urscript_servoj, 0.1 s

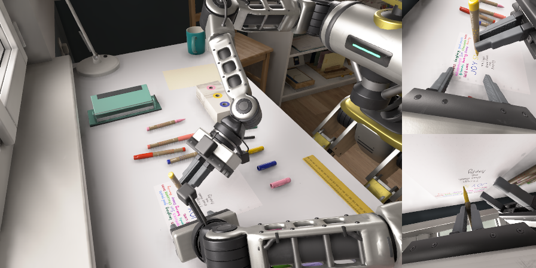R joints 99 13 -117 98 -151 57 -78, 569 26 54, 81 22 -54, -26 97 0, 11. L joints 81 28 -93 52 135 -66 99, 579 91 16, -3 -72 -69, -100 4 0, 70. Torso joints 240. Base. Camera 688 410 536, -30 -71 -64, -91 41 -3
servoj([1.7236, 0.2326, -2.0406, 1.7100, -2.6268, 1.0030, -1.3688]) # right
rq_move(231) # right
servoj([1.4216, 0.4838, -1.6251, 0.9144, 2.3511, -1.1601, 1.7205]) # left
rq_move(93) # left
set_torso([0.240])
set_base([0.000, 0.000, 0.0000])

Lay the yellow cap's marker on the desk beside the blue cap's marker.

servoj([1.7312, 0.2361, -2.0384, 1.7177, -2.6149, 1.0051, -1.3736]) # right
rq_move(255) # right
servoj([1.4200, 0.4816, -1.6285, 0.9118, 2.3465, -1.1598, 1.7182]) # left
set_base([0.000, 0.000, 0.0004])
